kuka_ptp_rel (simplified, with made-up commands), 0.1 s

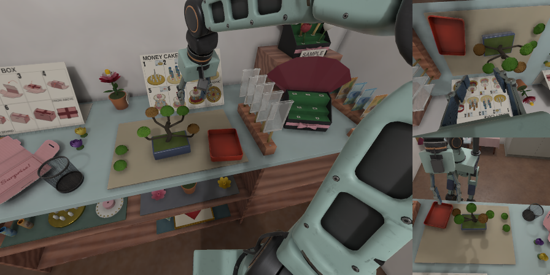R joints -133 -15 -103 102 -21 51 12, 524 176 285, 38 16 -91, -41 91 -1, 69. Torso joints 329. Camera 1 134 618, 70 -1 -72, -1 -100 0

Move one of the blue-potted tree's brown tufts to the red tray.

PTP_REL {A1 -0.49, A2 -0.20, A3 -0.42, A4 0.98, A5 -0.56, A6 -1.04, A7 0.65}
